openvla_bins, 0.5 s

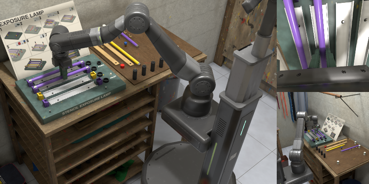R -359 -79 1692, -5 76 65, 60 55 -59, 15. Base. Camera 1135, 5 -76 -65

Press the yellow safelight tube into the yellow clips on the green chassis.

131 120 124 128 131 130 62 128 128 128
